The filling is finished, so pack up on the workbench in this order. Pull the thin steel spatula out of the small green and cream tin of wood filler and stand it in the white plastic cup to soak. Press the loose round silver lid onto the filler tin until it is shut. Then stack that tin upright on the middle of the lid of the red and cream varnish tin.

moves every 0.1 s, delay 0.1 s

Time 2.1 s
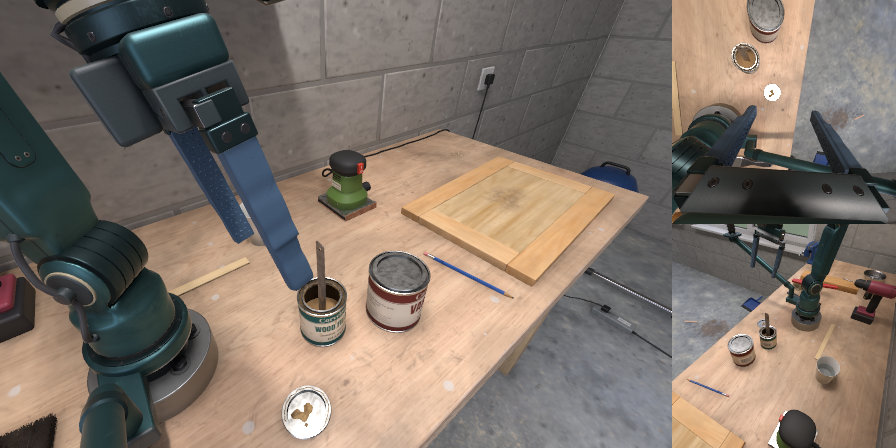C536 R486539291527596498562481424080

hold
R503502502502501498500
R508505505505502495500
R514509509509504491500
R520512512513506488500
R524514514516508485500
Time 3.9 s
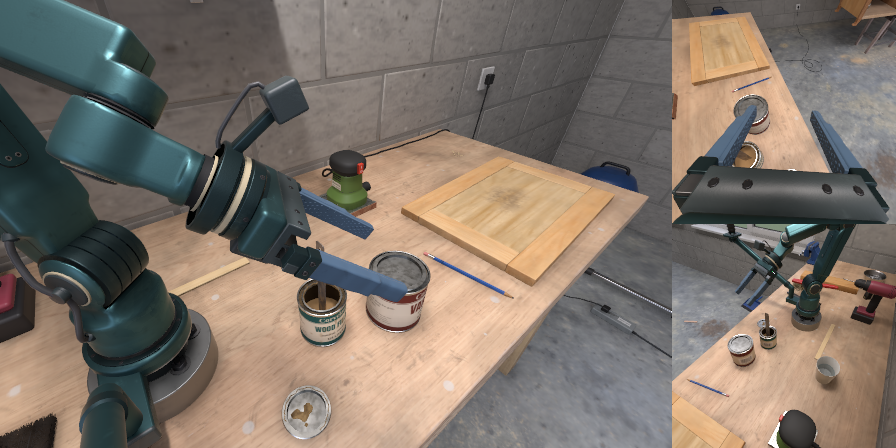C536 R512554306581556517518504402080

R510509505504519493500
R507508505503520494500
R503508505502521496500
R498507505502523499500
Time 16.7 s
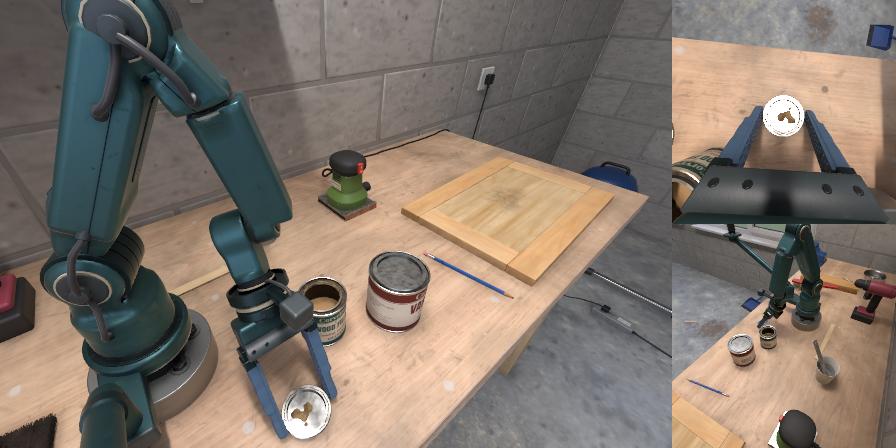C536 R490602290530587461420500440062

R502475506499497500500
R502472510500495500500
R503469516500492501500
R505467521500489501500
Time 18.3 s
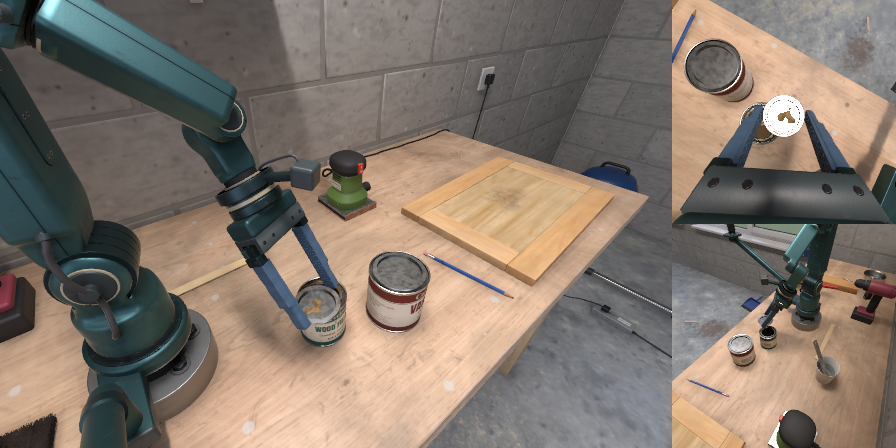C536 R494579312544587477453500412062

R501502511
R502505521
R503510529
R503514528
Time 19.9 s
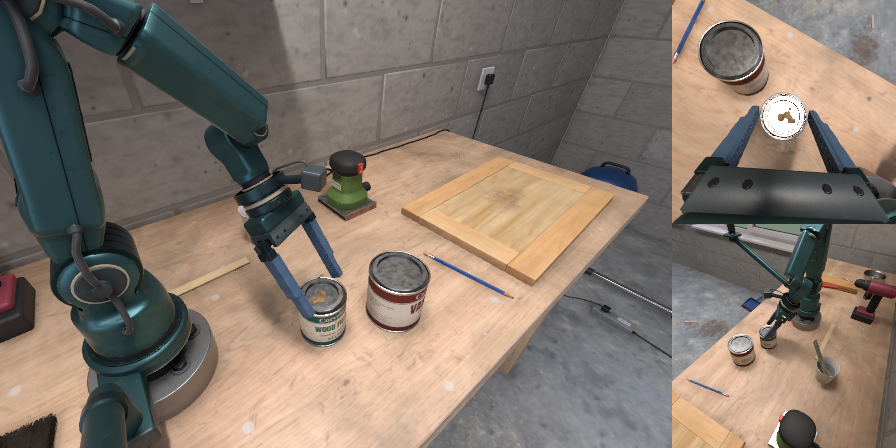C536 R495585322544587477453500412072

R500499500
R500493500
R500487500
R500486499498499495500
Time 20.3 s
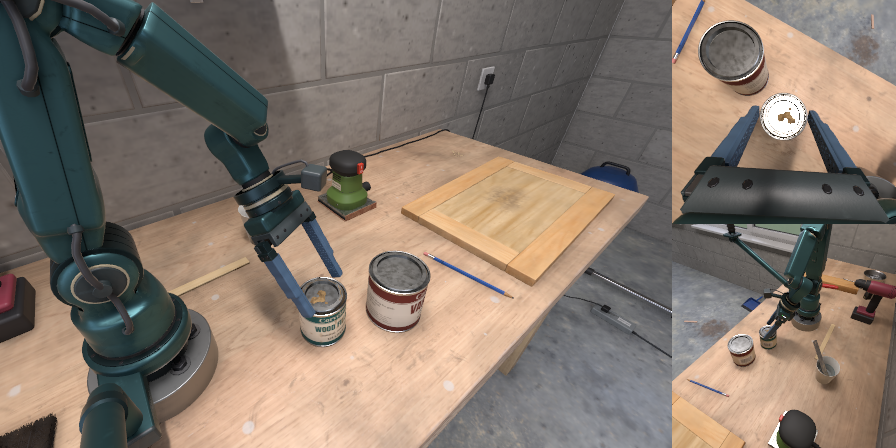C536 R495584322544587477453500412072

R501489499495497490460
R501495499493496486460
R501498500492495484460
R501500500492495483468
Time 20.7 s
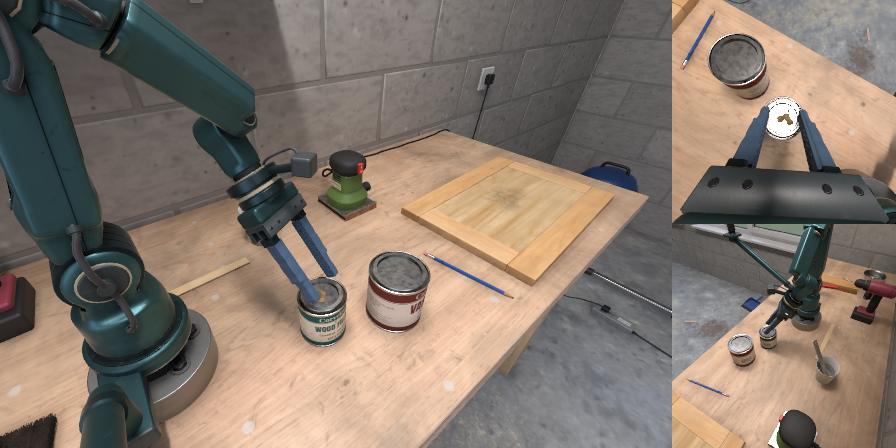C536 R495581322553580474456500410029

R501502501493495484500
R501503501495496488500
R501505501
R500507501
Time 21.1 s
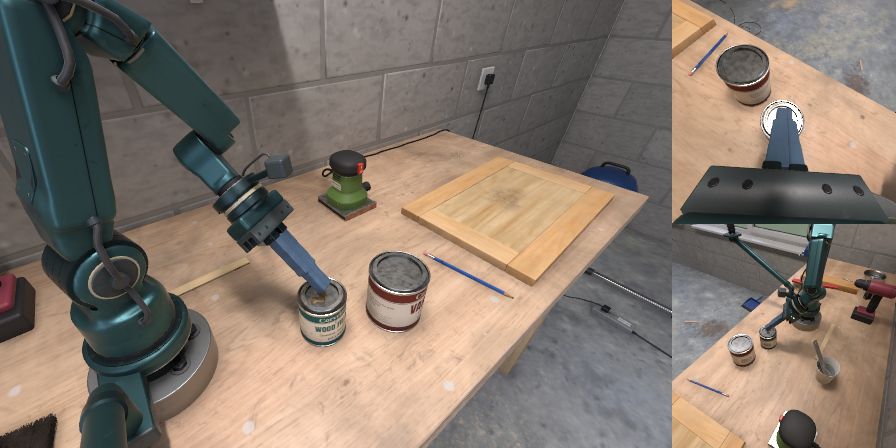C536 R495582322567569471461500408000

R500508501
R500508500
R500508500
R500508500
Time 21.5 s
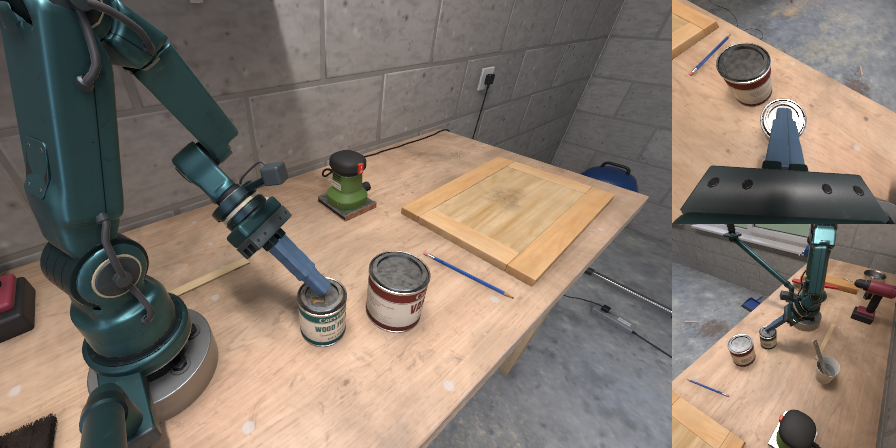C536 R495584322568567471461500408000

R499510500
hold
R499509500
hold
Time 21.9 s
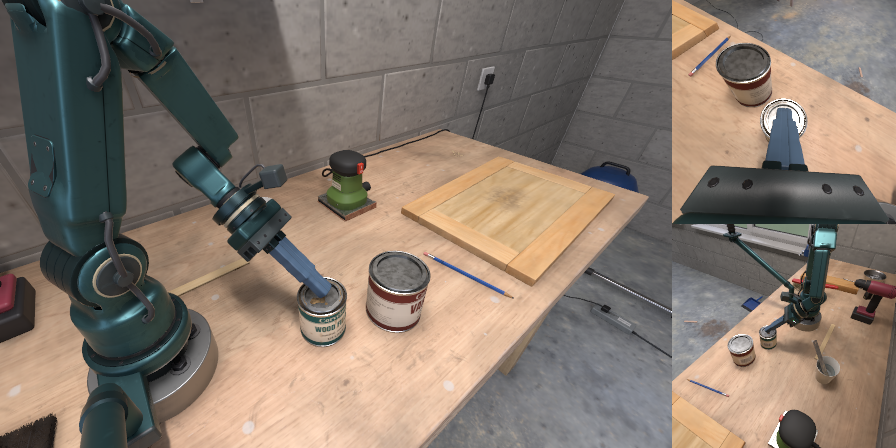C536 R495584322569566471461500408000

hold
hold
R499501500
R499495500501500503540
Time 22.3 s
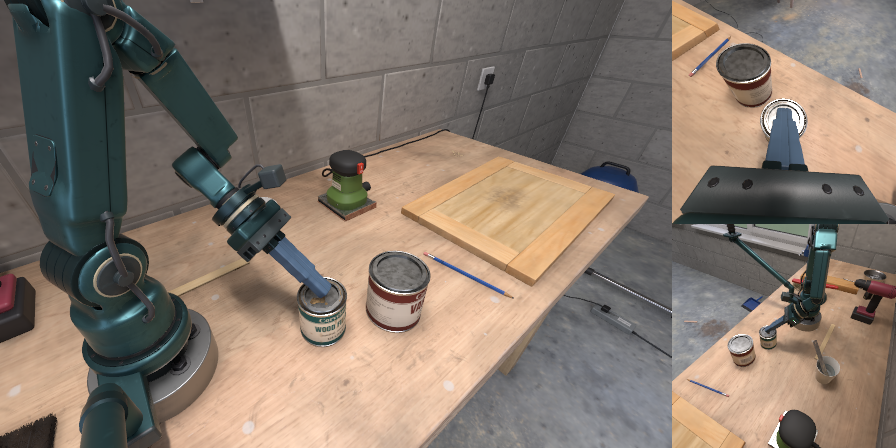C536 R495584322569566471461500408000

R500493499501500502540
R500494499500500501540
R500497500500500501540
R500499500
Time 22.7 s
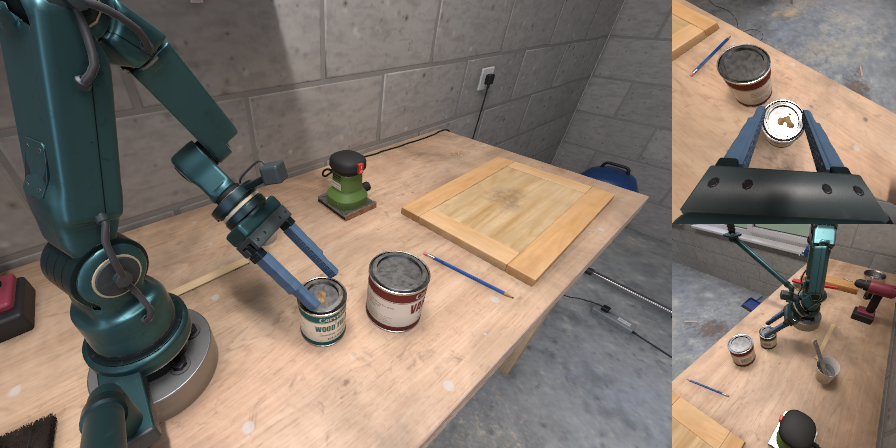C536 R495582322568567471461500408073

hold
hold
hold
R502508499
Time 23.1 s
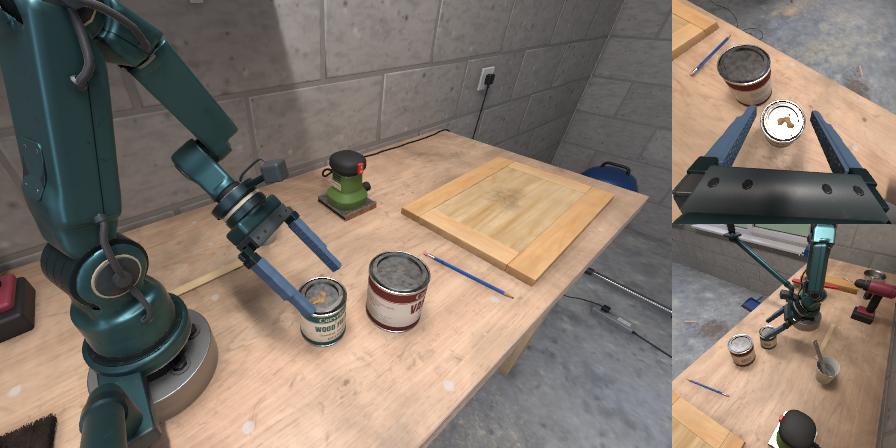C536 R495582322568568471461500408080

R504517498
R507529497
R508535496
R508533496
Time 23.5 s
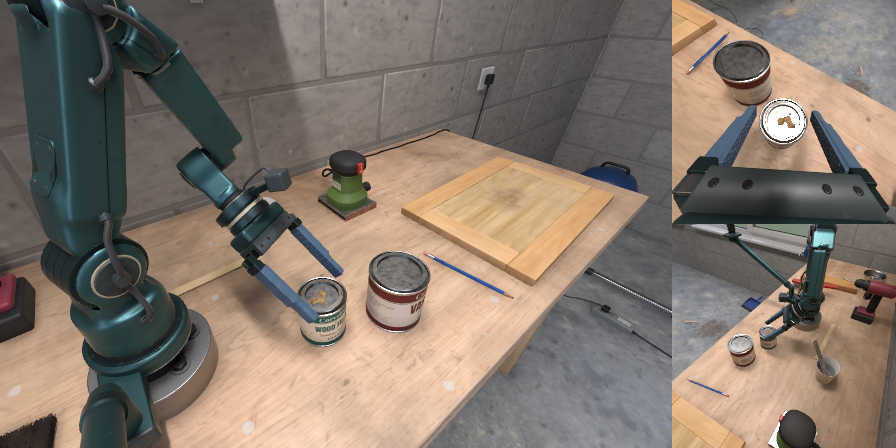C536 R497588321568568471461500408080

R506528497
R504518498
hold
hold
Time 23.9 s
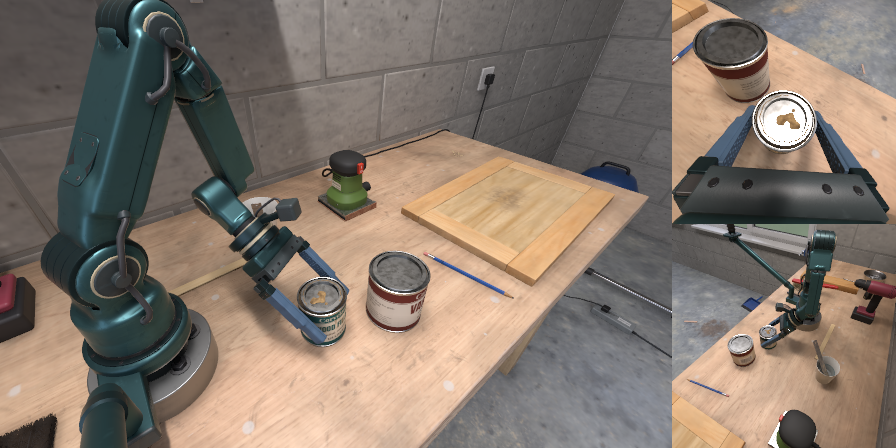C536 R499596320568568471461499408080

R500500500501500500460
R500500500500500500460
R500500500500500500460
R500500500500500500490
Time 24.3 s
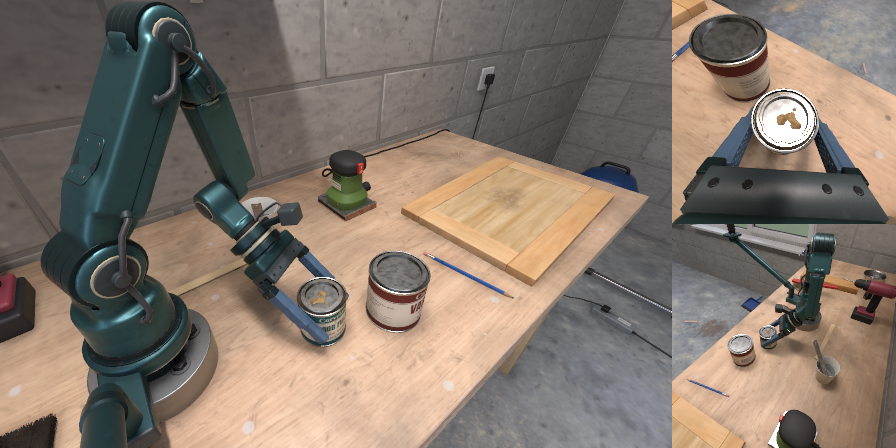C536 R499597320567568471461500408070

R500500500500500500490
R500500500500500500490
hold
hold
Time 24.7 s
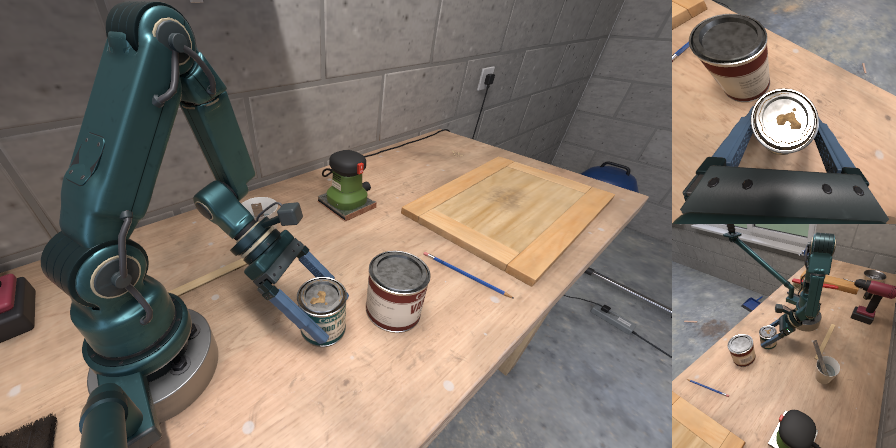C536 R499597320567568471461500408070

hold
hold
R500492500
R500484500
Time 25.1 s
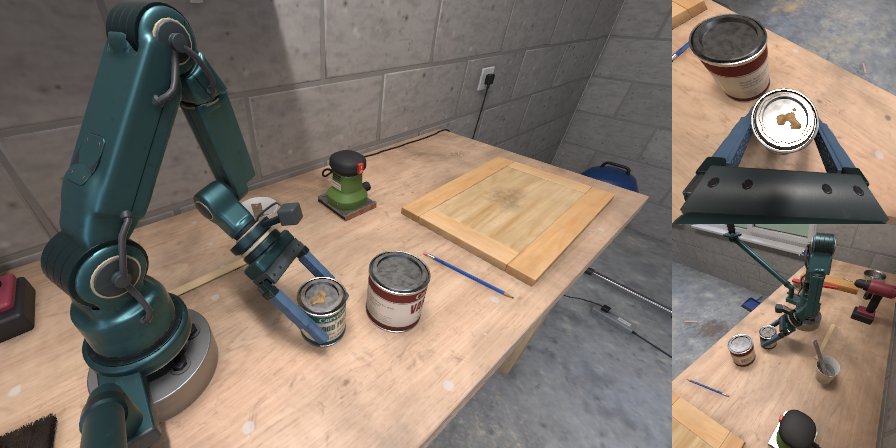C536 R499597320567568471461500408070

R501472500
R503465501500499499500
R505460502500498499500
R508458503500497499500
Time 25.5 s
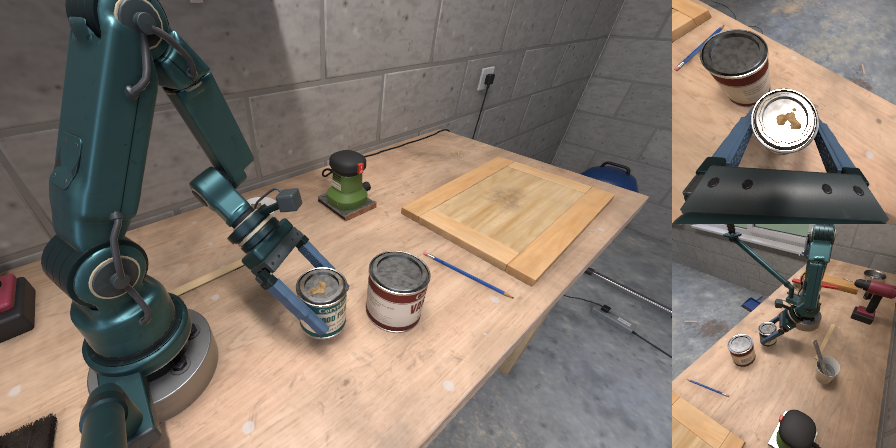C536 R499588320568568472461500408070

R512458504500495500500
R517459505500494500500
R525462508500492500500
R533466511499490500500
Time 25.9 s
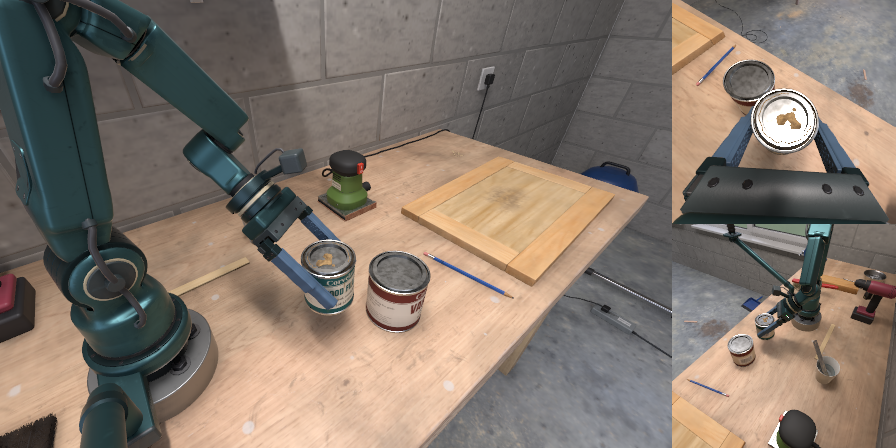C536 R503576322569568475466500406070

R537474513499490499500
R536483512499490499500
R526491508
hold
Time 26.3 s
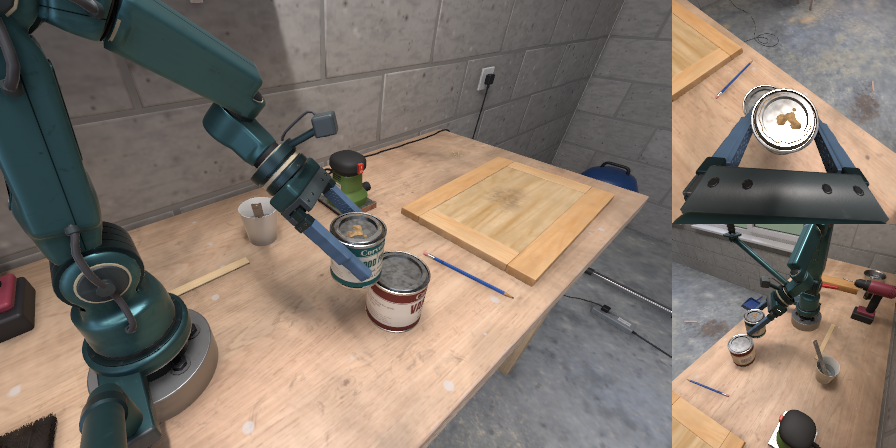C536 R514568325571568482475500403070

hold
hold
hold
R509501503
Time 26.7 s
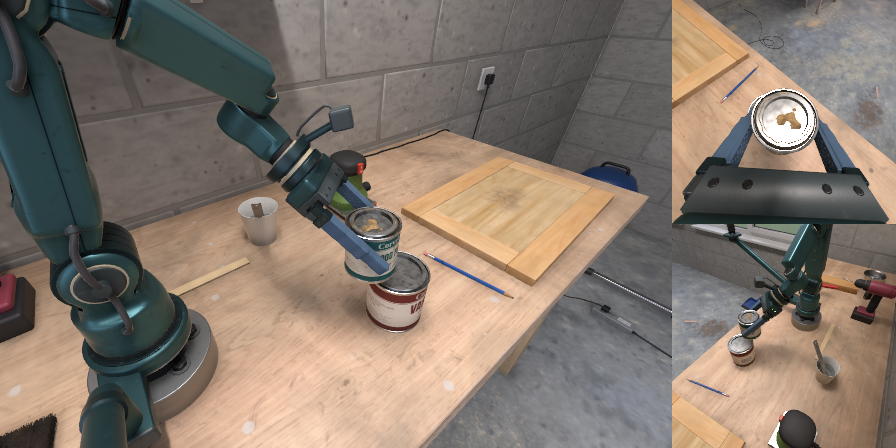C536 R516567326572568483478500403070

R518502505
R529504509
R534505510
R528510509
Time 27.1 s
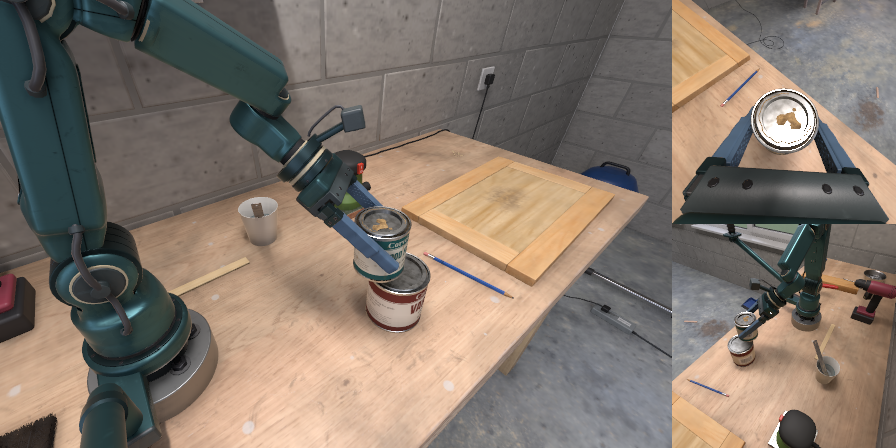C536 R522568328572568483477500403070

R519513506
R509514503
R503511501
hold
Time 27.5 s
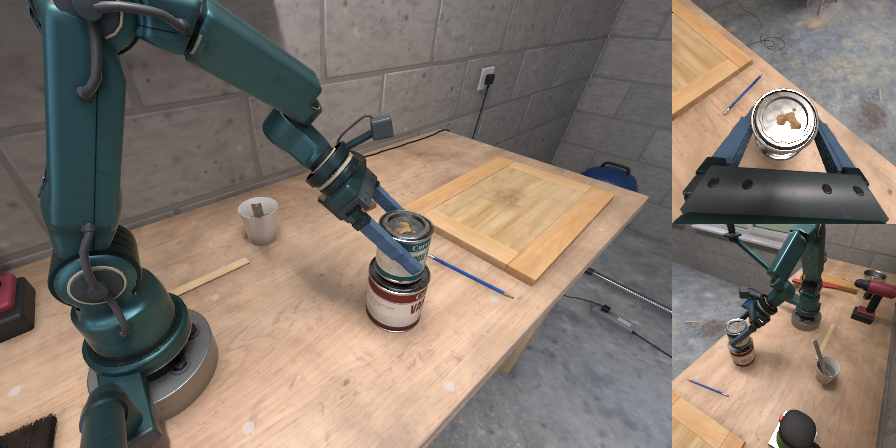C536 R528572329572568483477500403070

hold
R500501500
hold
hold
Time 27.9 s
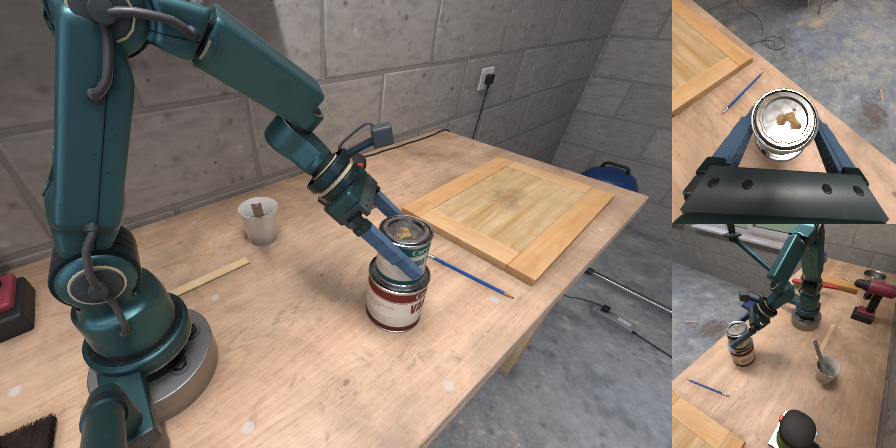C536 R528573329572568483478500403070

R500501500500500500510
hold
hold
R500500500
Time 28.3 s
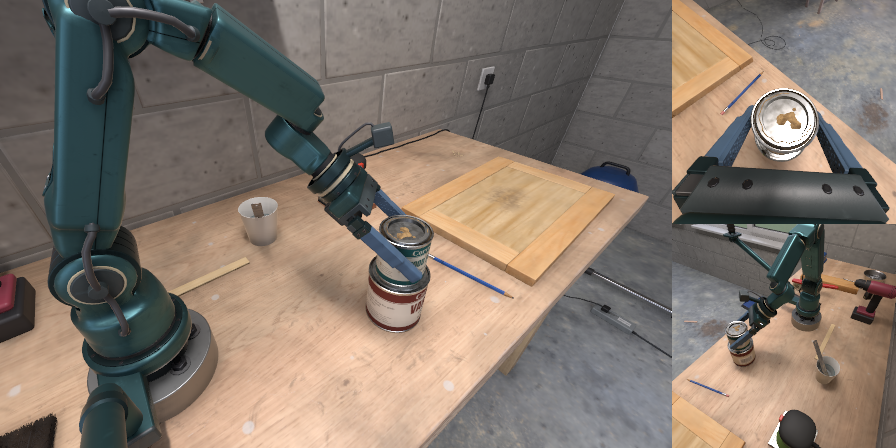C536 R528573329572568483478500403080

R499498500
R495491501
R490482502
R483470504
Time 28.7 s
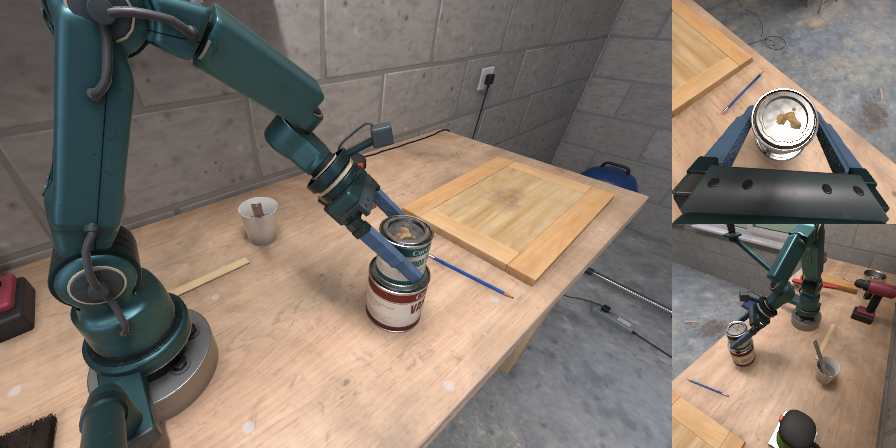C536 R528572330572568483478500403080

R478459505
R474453506
R473452506
R476459505
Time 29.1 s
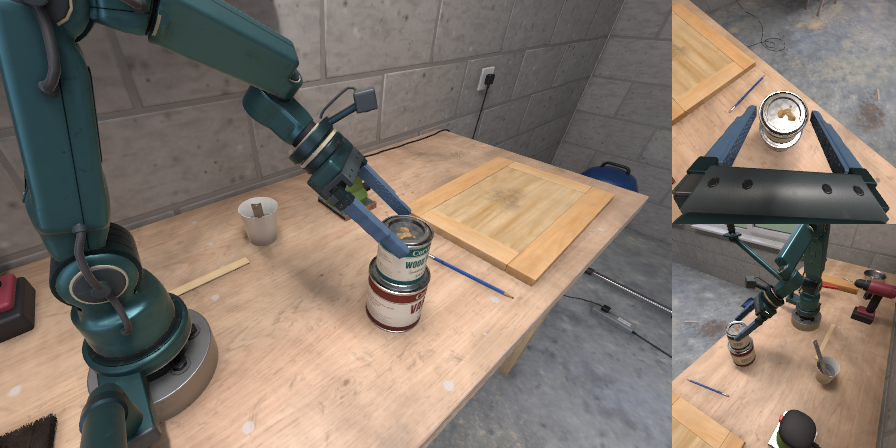C536 R521560331572567483478500403080

R481468504
R488481502
hold
hold
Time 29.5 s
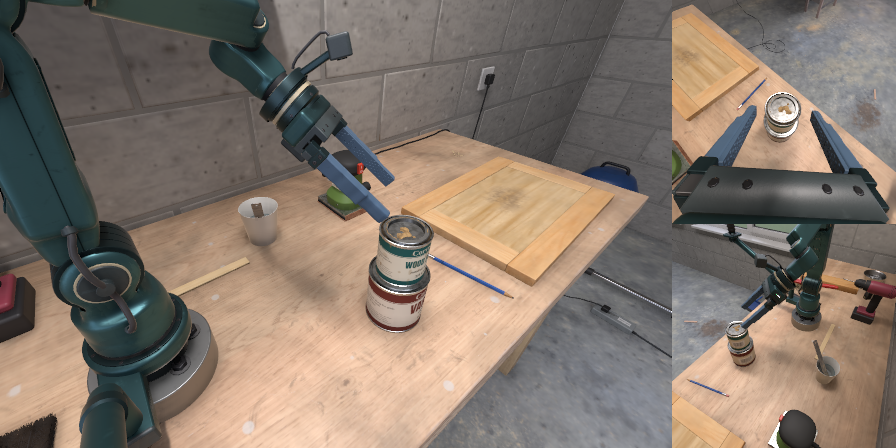C536 R515550332572568483478500403080

R500499500
hold
hold
hold
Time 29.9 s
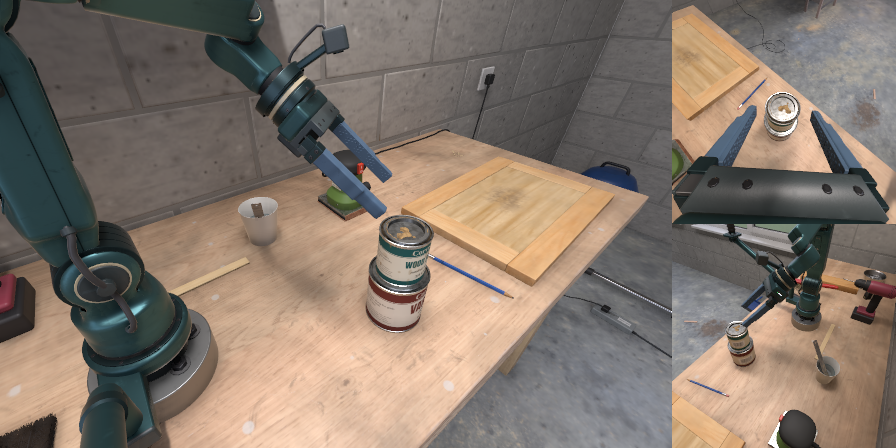C536 R515549332572568483478500403080

hold
hold
hold
hold
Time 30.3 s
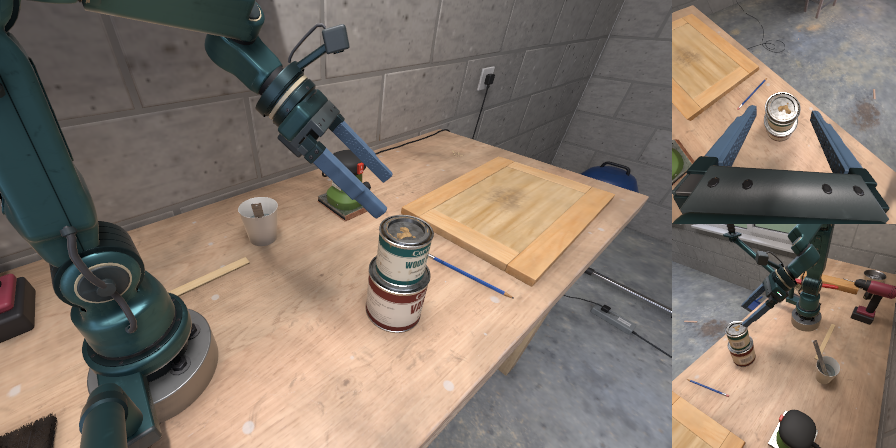C536 R515549332572568483478500403080

hold
hold
hold
hold
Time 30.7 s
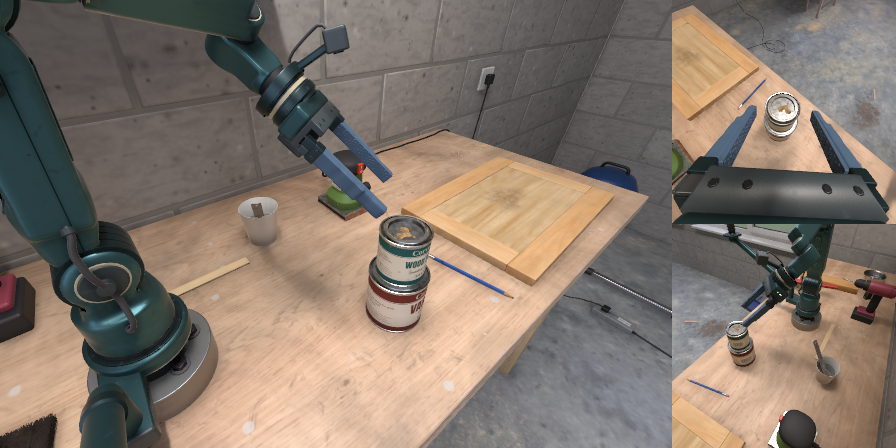C536 R515549332572568483478500403080

hold
hold
hold
hold
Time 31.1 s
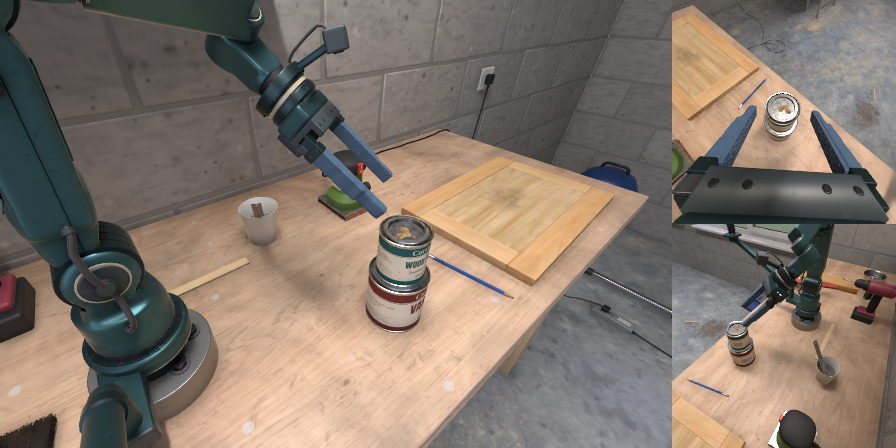C536 R515549332572568483478500403080

done
